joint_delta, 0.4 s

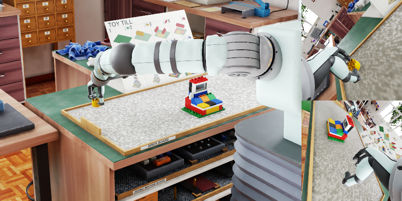R joints 47 82 -53 121 88 -47 20, 441 -243 95, 0 1 -100, 71 70 1, 29, tips 13 11 90, 13 68 92, 6 37 62. L joints 73 55 -81 66 77 -45 55, 662 312 43, 1 0 -100, -100 -3 -1, 16, tips 14 -19 91, 14 -58 92, 6 -36 55. Torso joints 255. Camera -785 1135 723, 75 -55 -37, -59 -81 1

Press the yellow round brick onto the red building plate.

R500497498498500498499499t499500500i500500500m500500500 L546524485698428365743485t500495498i501507498m500499498 T501
